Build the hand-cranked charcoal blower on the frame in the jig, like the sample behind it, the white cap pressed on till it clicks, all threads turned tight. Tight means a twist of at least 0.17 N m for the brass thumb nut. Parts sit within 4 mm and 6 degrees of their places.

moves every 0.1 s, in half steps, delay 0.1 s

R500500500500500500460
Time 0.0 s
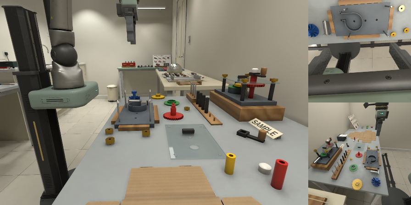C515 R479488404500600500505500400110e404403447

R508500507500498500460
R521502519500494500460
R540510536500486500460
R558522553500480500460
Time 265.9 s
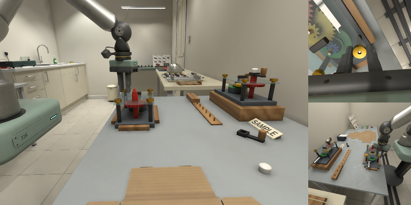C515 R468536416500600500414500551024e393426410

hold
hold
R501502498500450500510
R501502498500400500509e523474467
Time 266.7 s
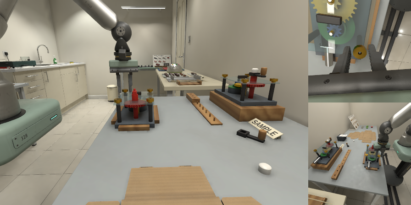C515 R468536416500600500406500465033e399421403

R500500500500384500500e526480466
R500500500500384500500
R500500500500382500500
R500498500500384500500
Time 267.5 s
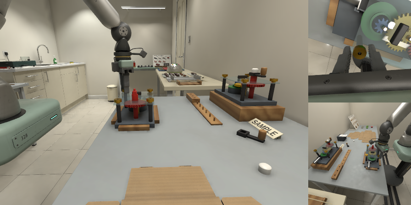C515 R468536416500600500555500417033e410413388

R500500500499384502500e518496480
R500500500500384500500
R500500500500384500500
R500500500502384501500
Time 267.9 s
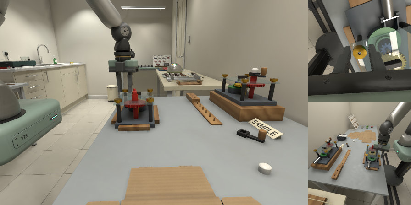C515 R468536416500600500600500491033e415412382

R500500500502384501500
R501500498500384500500e513498485
R500500500500384500500
R499500502500382500500
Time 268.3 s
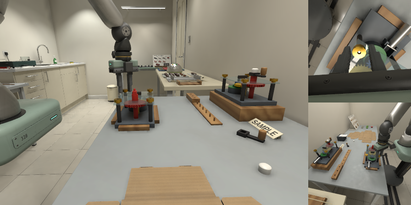C515 R468536416500600500569500572033e419411378

R501500498500384500500
R500500500500400500484
R500500500500484500500
R500500500500572500500e487500515
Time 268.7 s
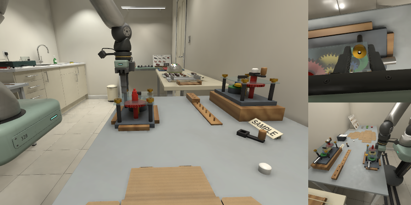C515 R468536416500600500502500600023e423411374

R500500500500610500500
R500500500500616500500
R500500500500616500493
R499500502500618500504e480502523
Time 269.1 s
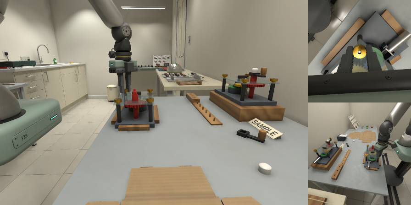C515 R468536416500600500574500567022e420411377

R499500502500618500500
R501500503500616500500
R502500501500616500500
R502500501498616499500e478506527
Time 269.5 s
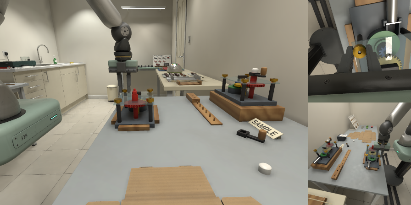C515 R468536416500600500599500484022e416412381

R502500501498616499500
R502500501500618500500
R503500502500618500500
R502500501500616500500e475512532
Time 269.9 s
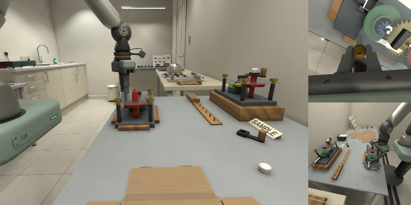C515 R468536416499600500549500413022e411413387

R503502499498616499500
R503502499498618499500
R503502499498618499500
R503502499498616499500
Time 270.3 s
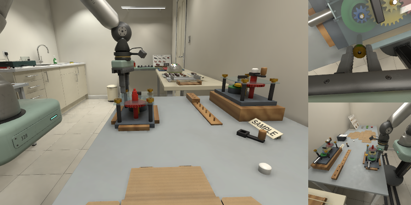C515 R468536416499600500462500407022e406415393

R503502499498616499500e470522541
R502502497498618499500
R502502497498616499500
R502502497498616499500e467532546
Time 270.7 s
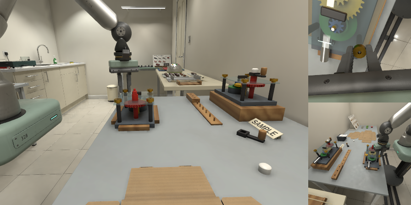C515 R468536416500600500404500472022e400420401

R501502498498618499500
R501502498498610499500
R501502498500568500490
R501502498500524500490
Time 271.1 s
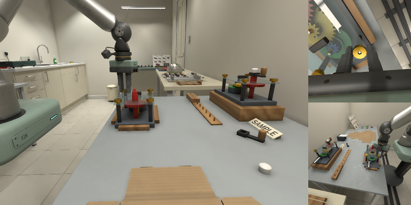C515 R468536416500600500413500550024e393426410

hold
hold
hold
hold
R501502498500450500510e510488487
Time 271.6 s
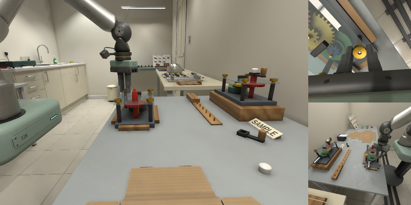C515 R468536416500600500416500554024e393427411

R501502498500400500500
R500502500500384500500
R499502502500384500500
R499500502500384500500
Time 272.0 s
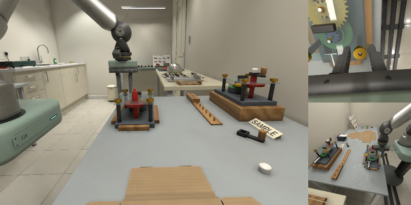C515 R468536415500600500401500487034e397422405

R498500503499382502500e527478465
R500500500500382500500
R500502500502384501500
R500502500500384500500e526486471
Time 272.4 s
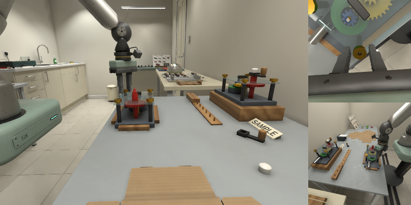C515 R468536416500600500449500414034e404417396

R503502499500384500500
R500500500500384500500
R500500500500382500500
R500502500500384500500e522494478
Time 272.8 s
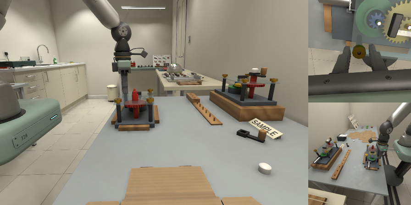C515 R468536416500600500535500406034e409414389

R500500500499384502500
R498500499499384502500
R500502500500396500481
R500502500500466500500
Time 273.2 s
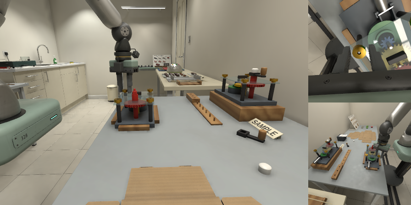C515 R468536416500600500595500468033e414412384

R500502500500540500500
R502500501500572500500e483504518
R501500498500578500500
R500500500500580500500
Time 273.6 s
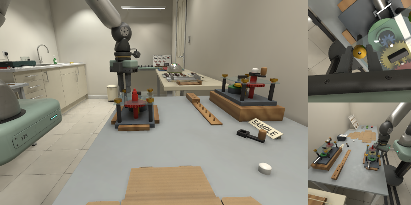C515 R468536416500600500584500445024e414412384

R501500498500580500500
R502500501500578500500
R503502499500578500500e483506522
R501502498500580500500
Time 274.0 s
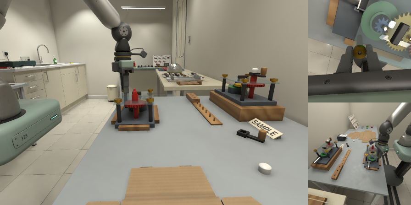C515 R468536416499600500539500408024e411413387

R501500498498580499500
R501500498500578500500
R500502500500578500500
R498502499500578500500
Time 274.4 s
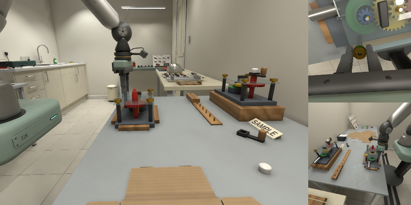C515 R468536416500600500479500402023e407415392

R498500499500576500500e478512527
R500500500500578500500
R500500500500578500500
R500502500500578500500
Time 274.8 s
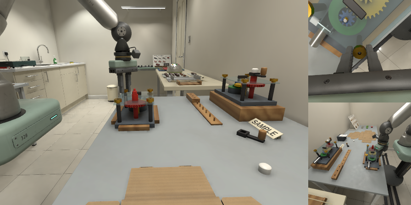C515 R468536416500600500428500430024e403417397

R500502500500578500500
R500502500500578500500
R500500500500578500500e478522531
R500500500500578500500
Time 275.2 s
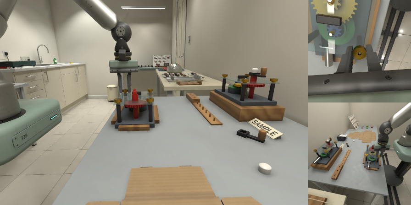C515 R468536416500600500402500482023e399420402

R500502500500574500500
R500502500500546500500
R502502501498516499500
hold
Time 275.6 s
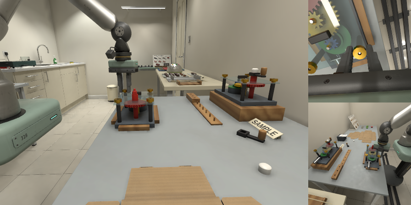C515 R468536416500600500403500524024e395424408

R502502501500500500500
R502502501500504500500
R502502501500526500500
R502502501500546500500
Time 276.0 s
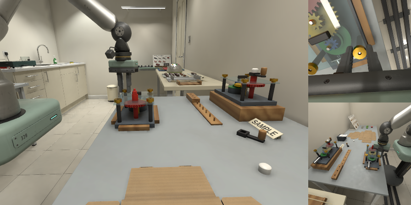C515 R468536416500600500404500529024e395425408

R501500498500534500500
R501500498500512500500
hold
R501500498500500500490
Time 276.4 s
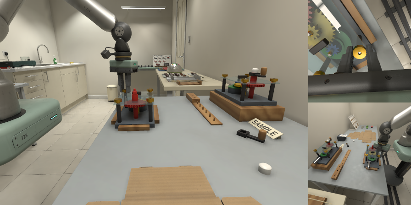C515 R468536416500600500412500548022e393427410

R501500498500500500511
hold
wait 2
R499498502
R499484502
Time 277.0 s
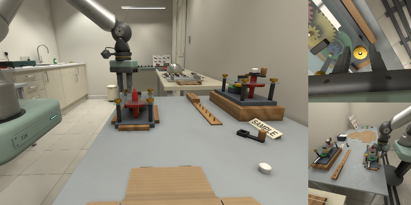C515 R468536416500600500412500548033e394426410

R504466497500498500509
R528458483500490500500
R553460468500482500500e533492486
R574476454500476500500
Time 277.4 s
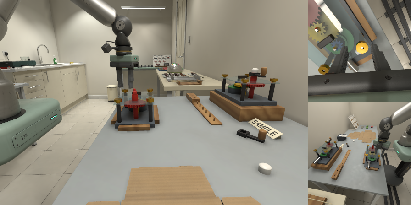C515 R470530414500600500410500545042e394424407

R584490448500470500500
R592500446500468500500
R592506446500468500500
R590510445500470500500
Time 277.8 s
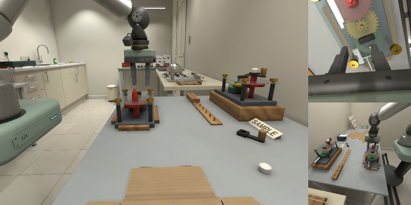C515 R489526403500600500403500524042e409425405

R589514444500470500500
R588520446501470498500
R589524447501470498500e584536485
R589524447500470500500
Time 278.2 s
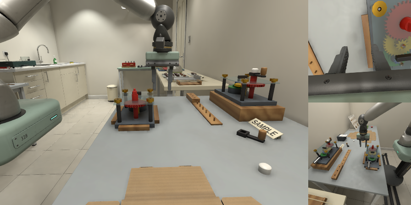C515 R508530391499600500400499501042e429430401

R587524448500470500500
R588526446501470498500
R587526448501470498500
R587526448499470497500
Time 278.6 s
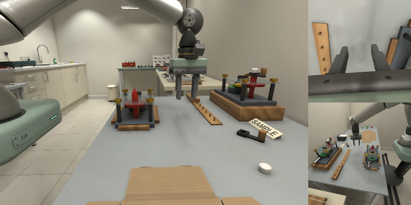C515 R528535379499600500403499478042e448439395

R587526448499470497500
R587526448500470500500
R587528448500472500500e570570445
R580530451501474498500e563574448
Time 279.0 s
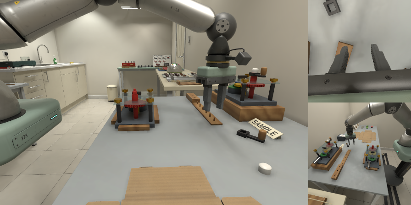C515 R548541367499600500410499455042e465451385

R572532458501476498500e554570445
R552530469501482498500
R528526483501490498500
R512512495
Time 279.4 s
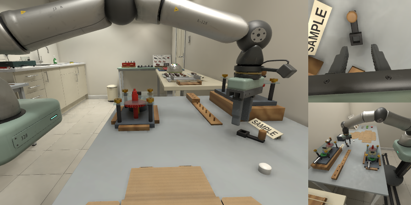C515 R563548358499600500420499440042e477466373

hold
R500500500500500500500
hold
R500502500
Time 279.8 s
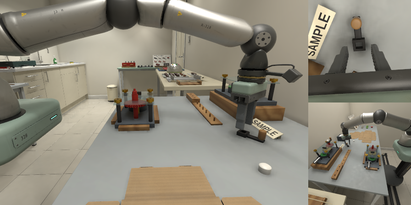C515 R564550357500600500421500439042e478469371

R500514500
R502528501
R502532501
R500526500
